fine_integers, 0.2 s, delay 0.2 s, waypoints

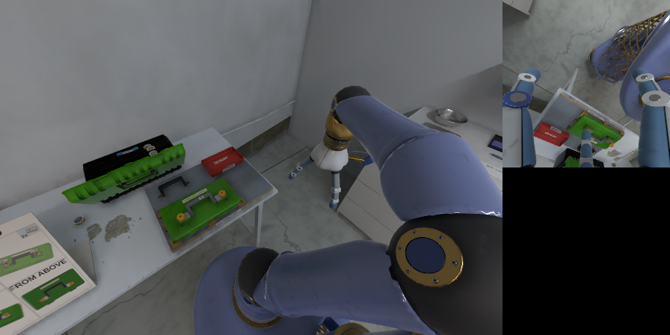R 117 -302 274, 0 0 -100, 0 100 0, 142, tips 0 -82 147, 71 41 147, -71 41 147. Base. Camera -3 96 724, 49 -47 -73, -69 -72 0
11717,-30185,27404,0,31415,2,14210,0,-8182,14668,7070,4079,14674,-7069,4080,14674,0,0,0

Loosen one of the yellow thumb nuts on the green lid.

12126,-29777,27375,823,31403,0,14210,0,-7982,14668,7068,4078,14675,-7068,4079,14675,3,-11,0
